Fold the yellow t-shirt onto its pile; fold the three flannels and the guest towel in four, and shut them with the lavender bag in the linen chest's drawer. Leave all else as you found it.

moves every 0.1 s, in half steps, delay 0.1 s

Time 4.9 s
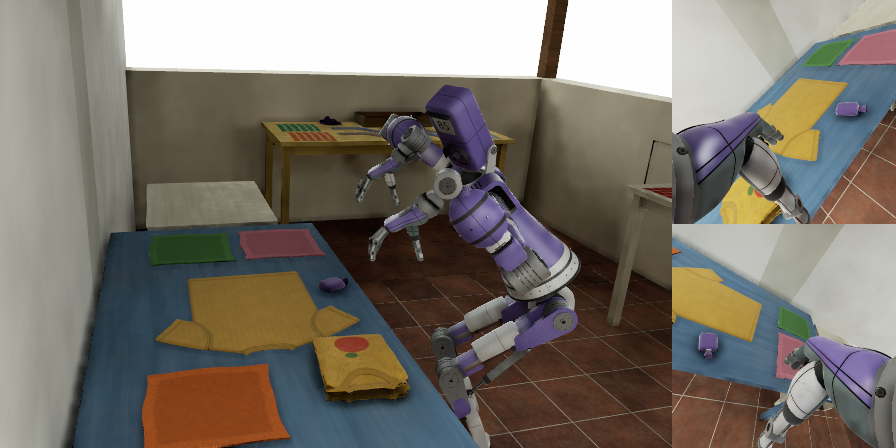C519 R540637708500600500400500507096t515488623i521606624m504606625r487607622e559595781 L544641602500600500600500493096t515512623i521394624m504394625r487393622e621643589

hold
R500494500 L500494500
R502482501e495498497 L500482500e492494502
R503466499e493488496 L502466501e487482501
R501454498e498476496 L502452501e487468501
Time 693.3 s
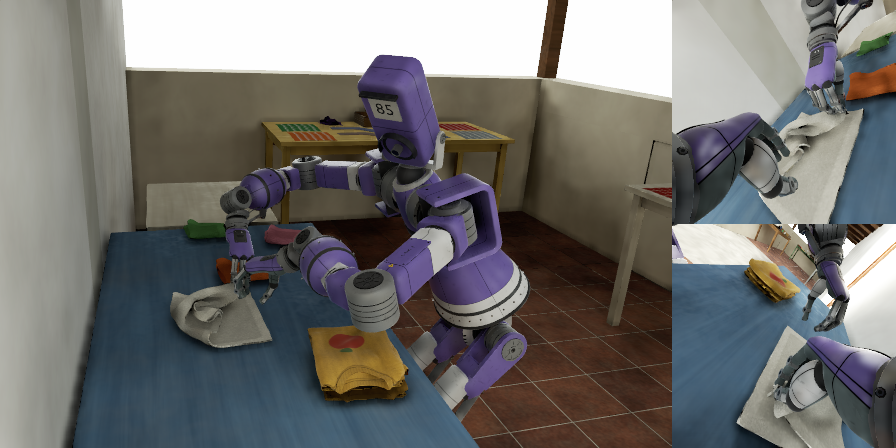C519 R443676635493600498530500405000t517541623i523556625m504556625r487550622e485618712 L456666592473596508592529473032t515477625i521430625m504429625r487429622e519629511

L489506524501474510500e470534542
L489506524501474510500e470532545
L492508523501474510500e471530548
L491506525499474512500
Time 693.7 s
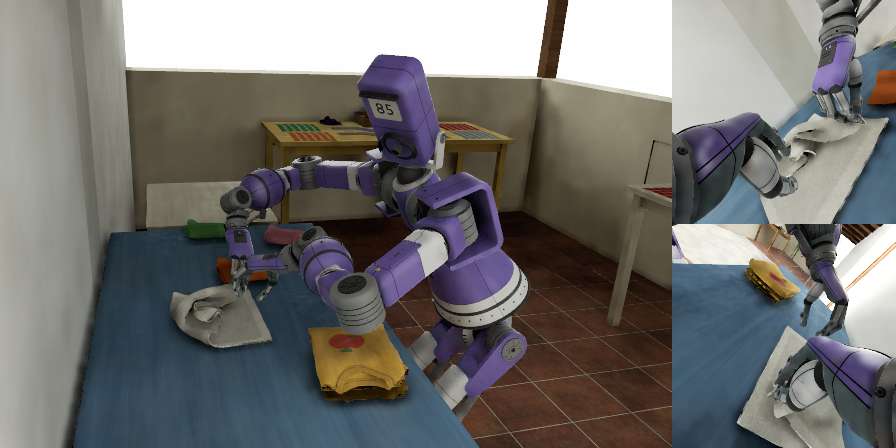C519 R443676635493600498530500405000t517541623i523556625m504556625r487550622e485618712 L453668597465594503593535491032t515477625i521430625m504429625r487429622e513635521

L491508525499474512500
L489508524499474512500
L489512524499474512500
L489512524498476511500
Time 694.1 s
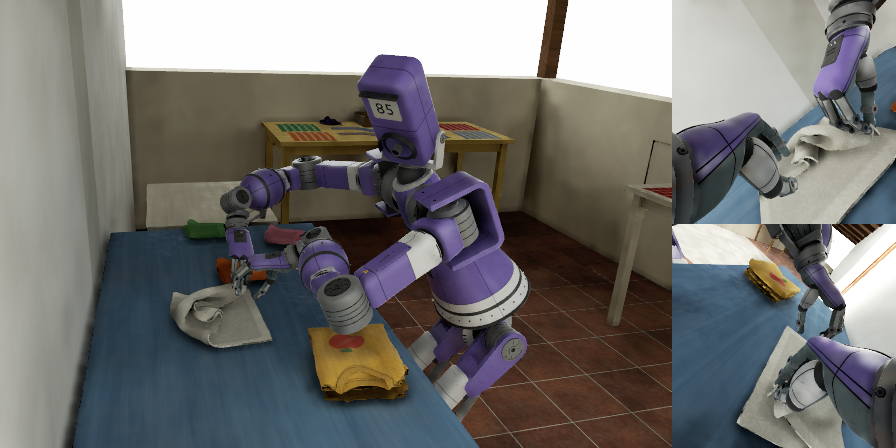C519 R443676635493600498530500405000t517541623i523556625m504556625r487550622e485619712 L451669602457590496590543509032t515477625i521430625m504429625r487429622e507642533

L493510522498480511500
L494508516497484508500
L495508511498488506500
hold
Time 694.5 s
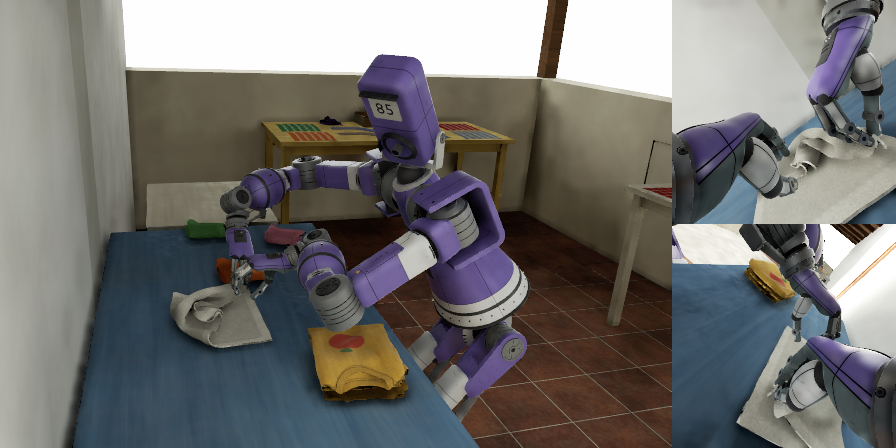C519 R443676635493600498530500405000t517541623i523556625m504556625r487550622e485619712 L449671605453587488585549521032t515477625i521430625m504429625r487429622e505646542

L499500502499498502500
hold
L500500500
L500500500e497494498
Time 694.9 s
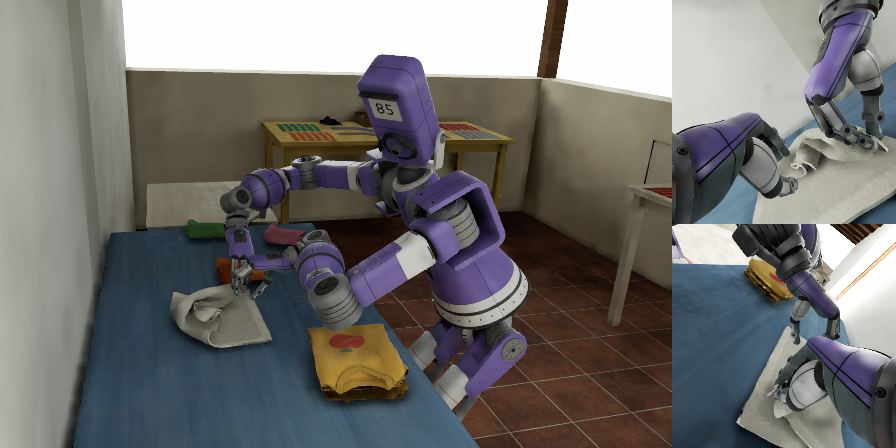C519 R443676635493600498530500405000t517541623i523556625m504556625r487550622e485619712 L449671606452586487584550522032t515477625i521430625m504429625r487429622e505646543

R498490499 L503496495503502499500e499492490
R497480498 L505492489507502497500
R496466495500502500500 L509488479509504497500
R496458495500504500500 L512484474512506496500
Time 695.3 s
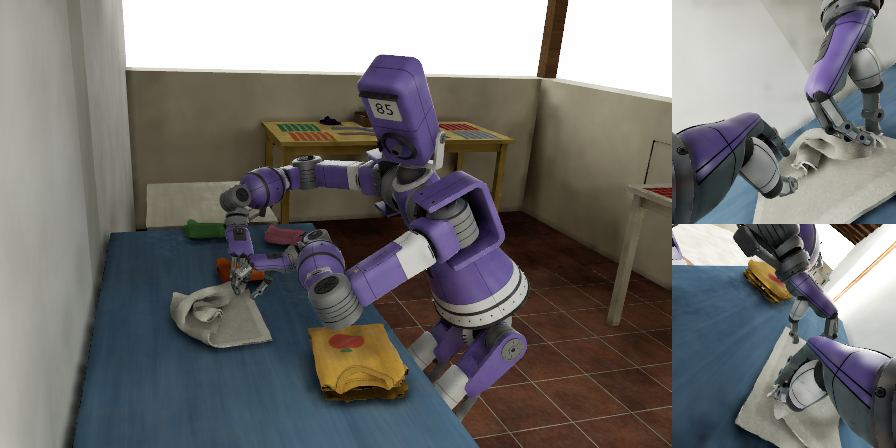C519 R443673635493600498530500405000t517541623i523556625m504556625r487550622e484617712 L449670604452587490584549523032t515477625i521430625m504429625r487429622e506645539

R492448494499506502500 L514480471513506494500
R492444494499506502500 L514480471515508496500
R493444493e495474497 L513480470517508497500
R491442492501504503500 L513478470517506497500
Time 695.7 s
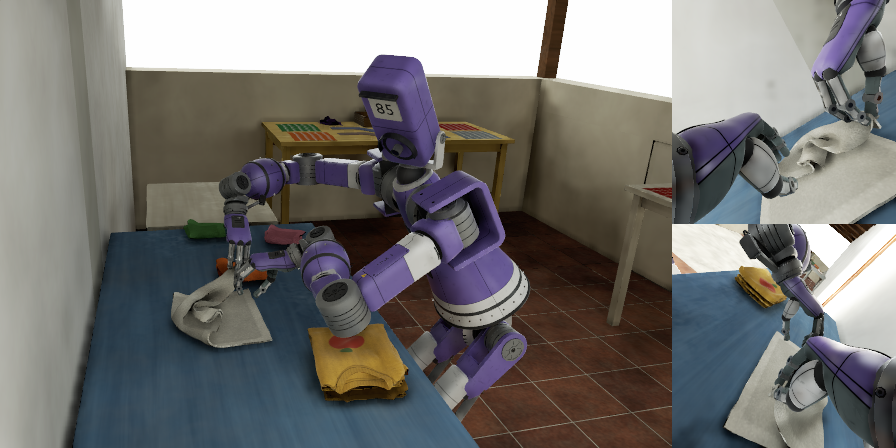C519 R441662633492600497526499404000t517541623i523556625m504556625r487550622e484613712 L452666599455589501587544523032t515477625i521430625m504429625r487429622e511643528

R489440491501506503500 L510478471518506495500
R491442492500506500500 L508480474518506495500e528484454
R490442493500504500500 L506480477518506495500
R491442492499504502500 L504480479517506497500
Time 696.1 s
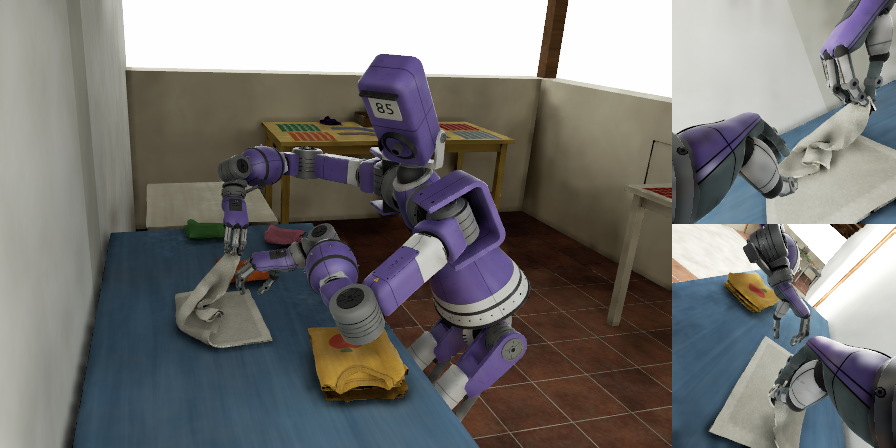C519 R439650632491600498523500403000t517541623i523556625m504556625r487550622e483609710 L455662593458590515589538524032t515477625i521430625m504429625r487429622e517640519

R491442492499504502500 L504482479517506497500
R491442492499506502500 L504480479518506498500
R491442492 L504480479518504498500
R489442491499504502500e492472487 L503482481518504498500
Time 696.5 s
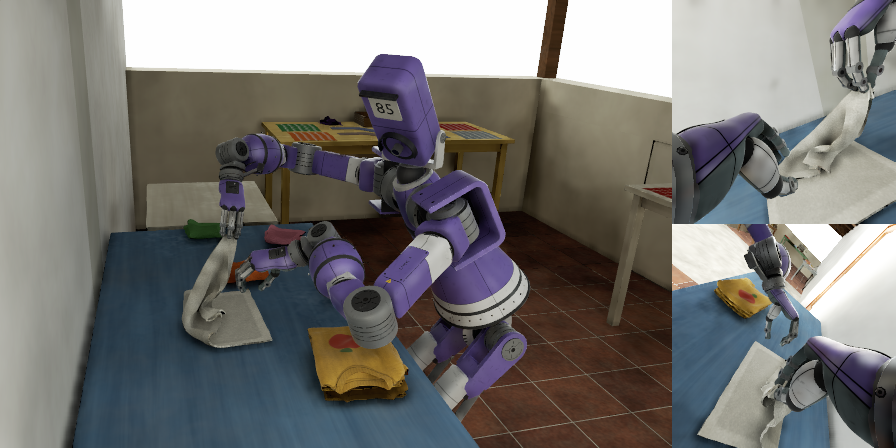C519 R437638630489599497519499402000t517541623i523556625m504556625r487550622e481605708 L456658589461588528591532525032t515477625i521430625m504429625r487429622e524638511

R489444491497504501500 L503482481518504498500
R491442492497506501500 L503482481519504496500
R491440492 L502482482519502496500
R489442491497504501500 L501484481520502499500e532484478
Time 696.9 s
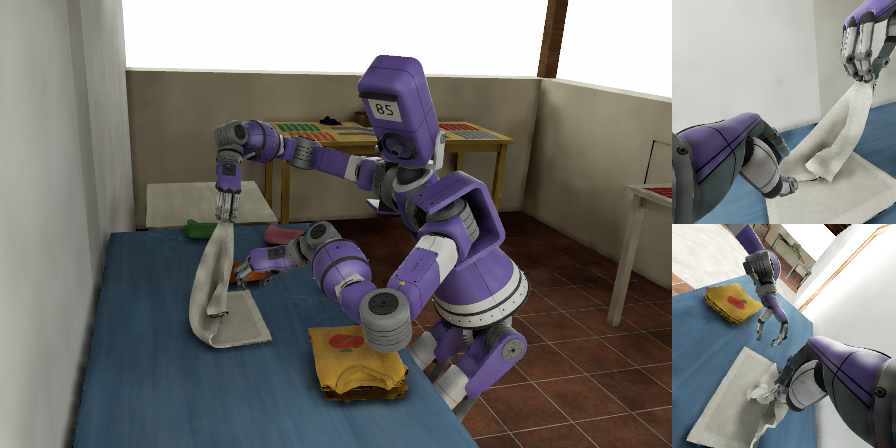C519 R435625628489599496516498401000t517541623i523556625m504556625r487550622e479600705 L456654586464584541593527526032t515477625i521430625m504429625r487429622e530636506

R489442491497504501500 L499484483520502499500
R489442491497504501500 L501484484520502499500
R489444491497504501500 L500484486520500499500
R489444491496506502500 L498484484520500499500
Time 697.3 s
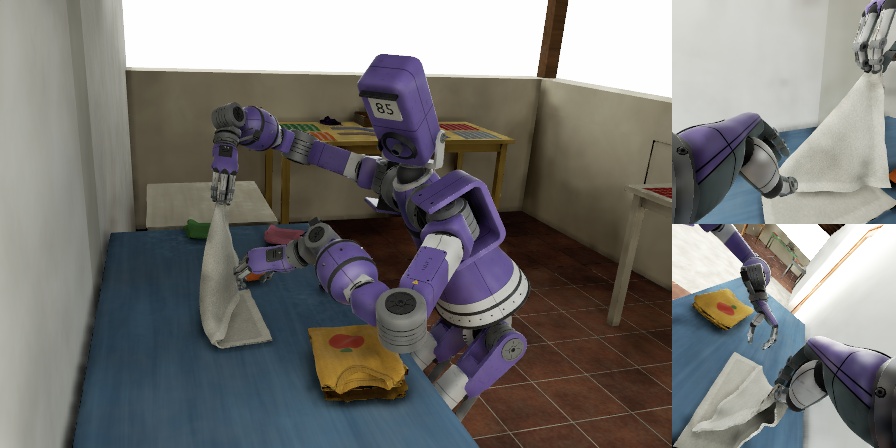C519 R433613626489599495514496401000t517541623i523556625m504556625r487550622e477595701 L457650583466578553593522529032t515477625i521430625m504429625r487429622e537634502

R491442489496504502500 L497484486520500499500
R491442492497504501500e496466478 L498484489520500499500
R491446489496504499500 L497484491519500501500
R491454492 L497488491516498501500
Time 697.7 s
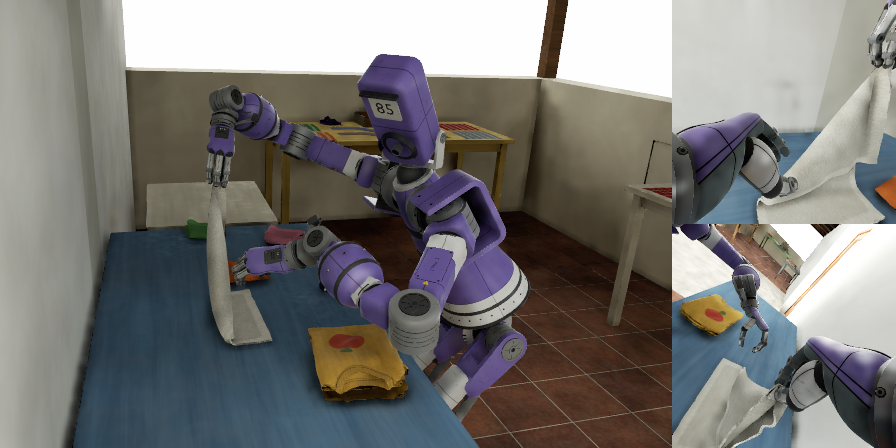C519 R431601624488599492510494401000t517541623i523556625m504556626r487550622e476589696 L456646581466570564593516531032t515477625i521430625m504429625r487429622e541633499

R493464493497502501500 L496492495513498499500
R496474495497502501500 L497494498510500499500
R498486499 L498496499
hold
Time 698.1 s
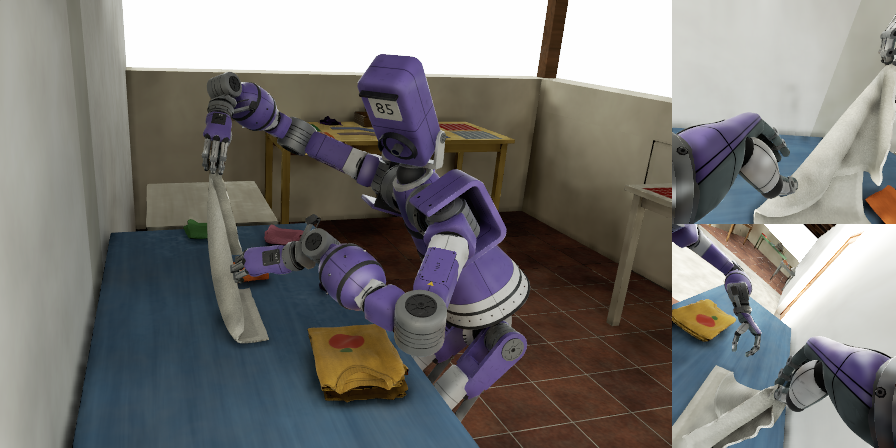C519 R430594623488599490509491401000t517541623i523556625m504556626r487550622e476586694 L455644580466564569593513533032t515477625i521430625m504429625r487429622e543633499

hold
hold
hold
hold
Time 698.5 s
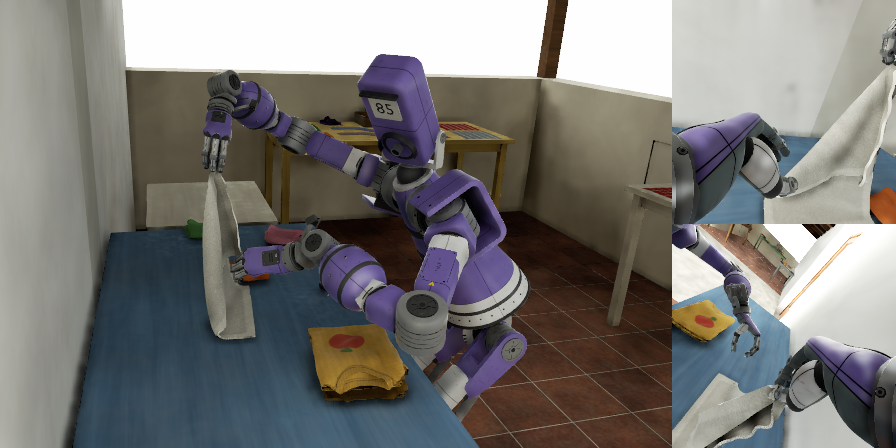C519 R430594623488599490509491401000t517541623i523556625m504556626r487550622e476586694 L455644580466564569593514533032t515477625i521430625m504429625r487429622e543633499

hold
hold
hold
hold
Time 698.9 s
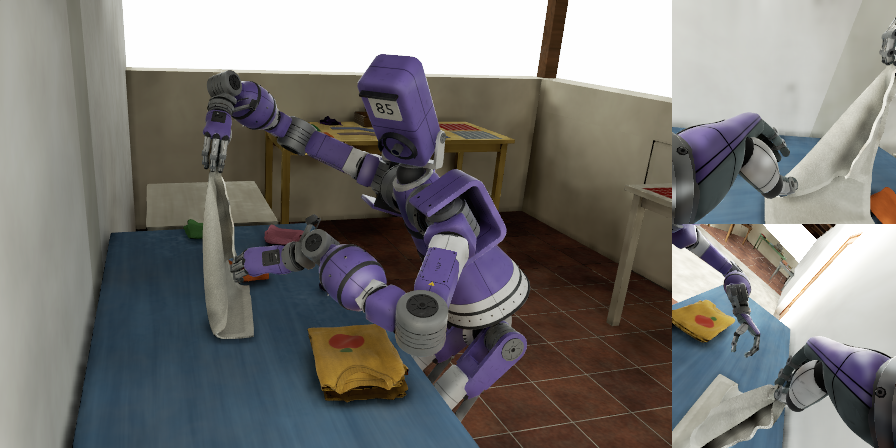C519 R430594623488599490509491401000t517541623i523556625m504556626r487550622e476586694 L455644580466564569593514533032t515477625i521430625m504429625r487429622e543633499

hold
hold
hold
hold
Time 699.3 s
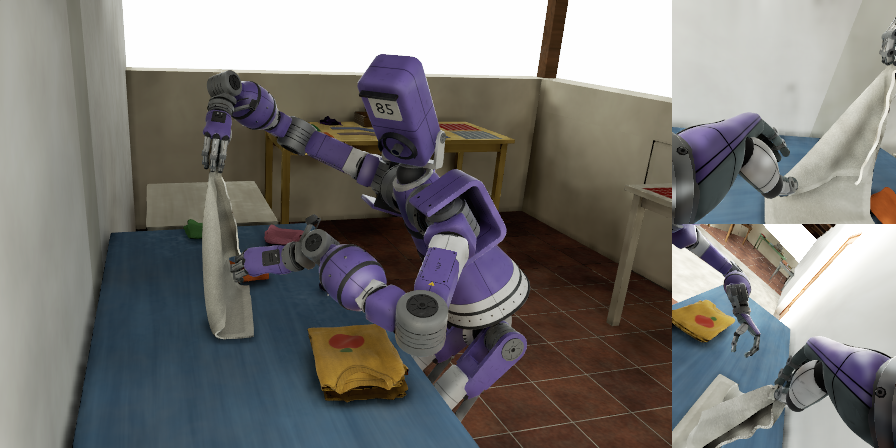C519 R430594623488599490509491401000t517541623i523556625m504556626r487550622e476586694 L455644580466564569593514533032t515477625i521430625m504429625r487429622e543633499

hold
hold
hold
hold
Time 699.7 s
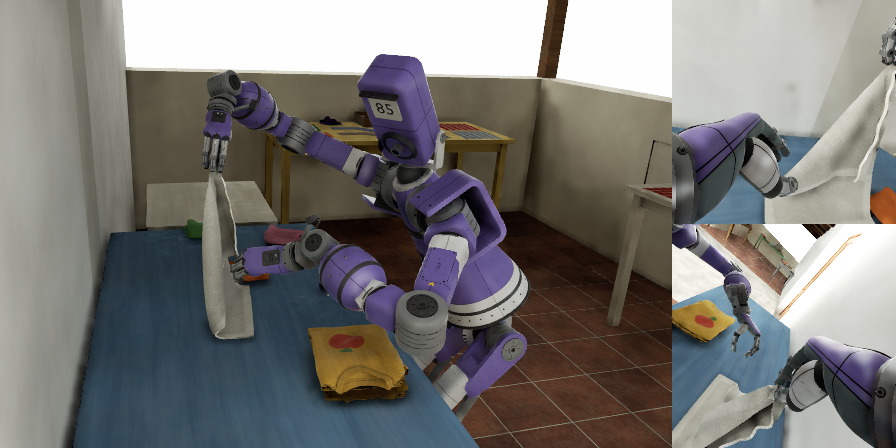C519 R430594623488599490509491401000t517541623i523556625m504556626r487550622e476586694 L455644580466564569593514533032t515477625i521430625m504429625r487429622e543633499

hold
hold
hold
hold
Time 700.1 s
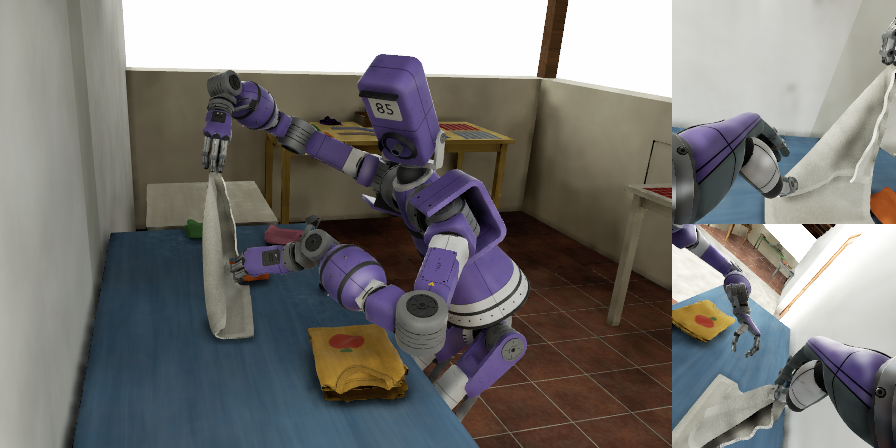C519 R430594623488599490509491401000t517541623i523556625m504556626r487550622e476586694 L455644580466564569593514533032t515477625i521430625m504429625r487429622e543633499

hold
hold
hold
hold
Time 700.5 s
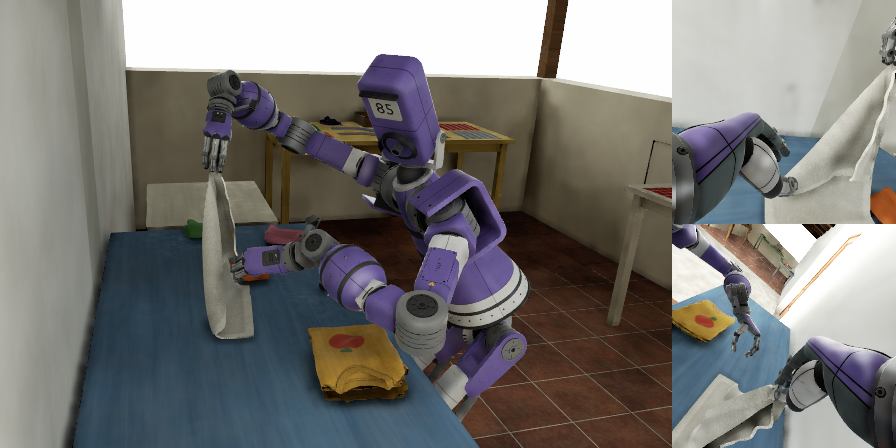C519 R430594623488599490509491401000t517541623i523556625m504556626r487550622e476586694 L455644580466564569593514533032t515477625i521430625m504429625r487429622e543633499

hold
hold
hold
hold
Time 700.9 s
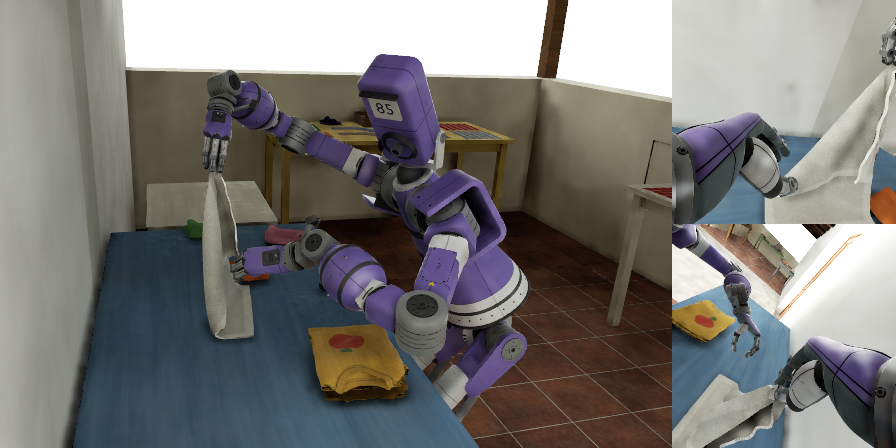C519 R430594623488599490509491401000t517541623i523556625m504556626r487550622e476586694 L455644580466564569593514533032t515477625i521430625m504429625r487429622e543633499

hold
L497500508t500498500i500502500m500502500r500502500
L494502516503500499500t501493499i500504499m500501500
L492502526506502499500t500498500i500502500m500501500
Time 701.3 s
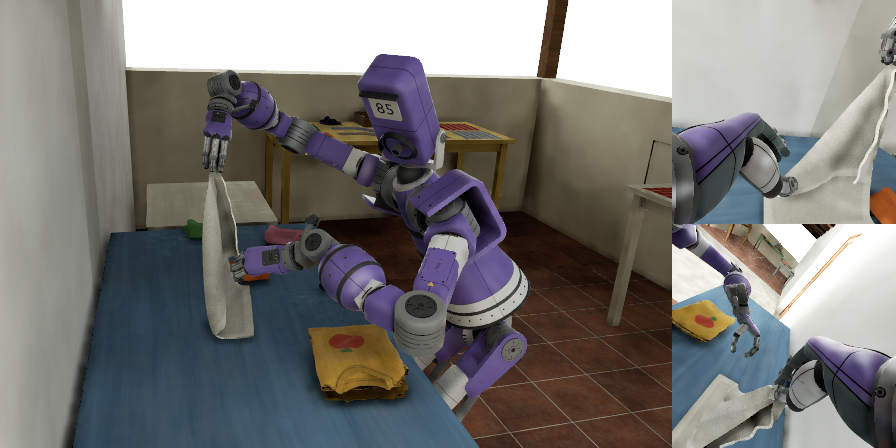C519 R430594623488599490509491401000t517541623i523556625m504556626r487550622e476586694 L455644581466563569593513533030t515476625i521431625m504430625r487430622e542633499

L490502534507504497500m500501500
L488502540507504497500
L485502545509504497500t500501500e463514523
L485502548509504497500e463514526
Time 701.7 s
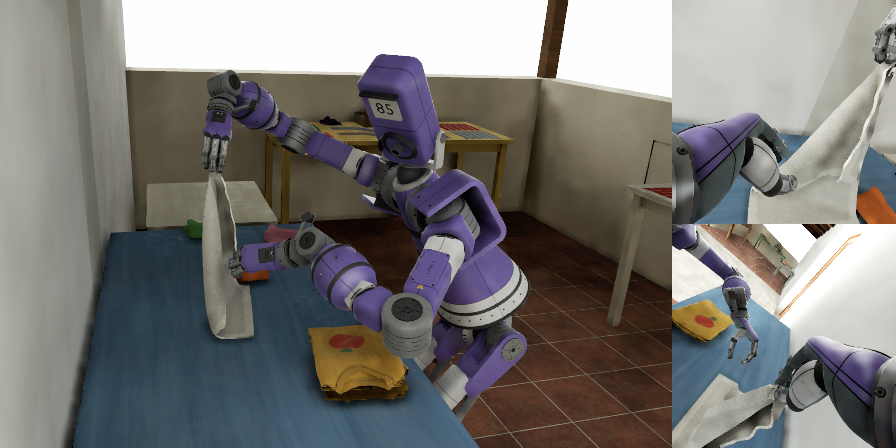C519 R430594623488599490509491401000t517541623i523556625m504556626r487550622e476586694 L453644589469560573594510531027t515474624i521432625m504431625r487431622e537636502

L485502545509504497500e465514527
L485502548508504498500e467516528
L485502548508504498500
L486502546509504497500
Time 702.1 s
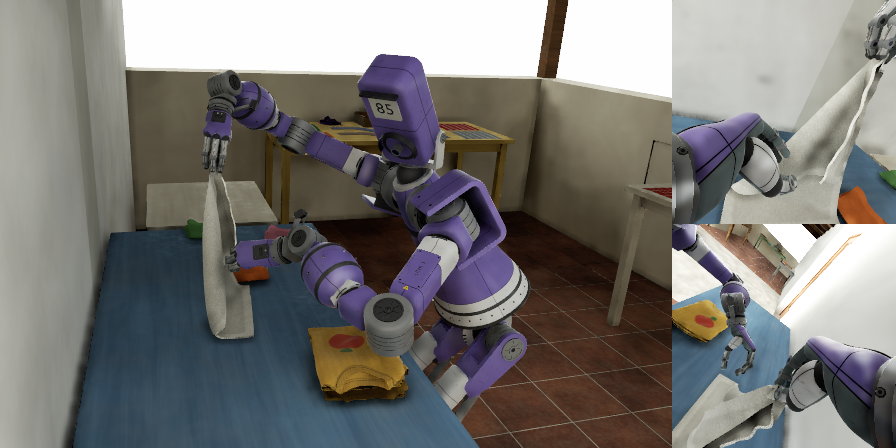C519 R430594623488599490509491401000t517541623i523556625m504556626r487550622e476586694 L449645600473556579596506529028t515475624i521432625m504432625r487431622e528640510

L486504543509504497500
L487502542508502496500
L489502538507502497500
L492500531506502499500
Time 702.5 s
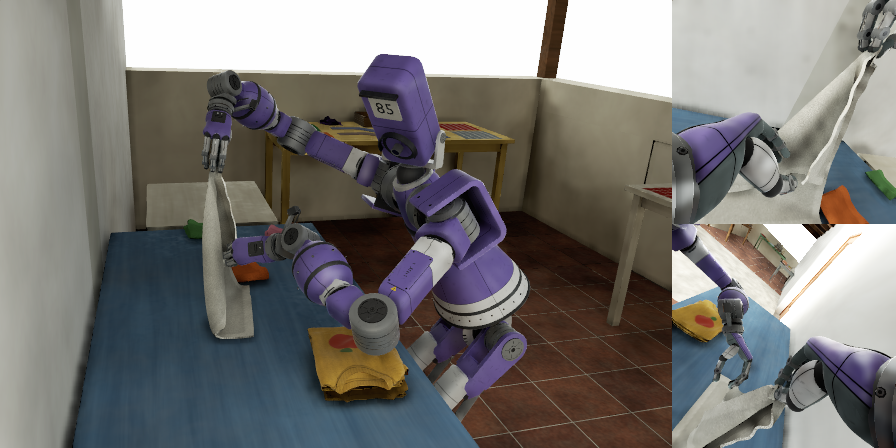C519 R430594623488599490509491401000t517541623i523556625m504556626r487550622e476586694 L447645609476551582596501527028t515475624i521432625m504432625r487431622e522644516

L493502522
L496500509503500499500
hold
hold
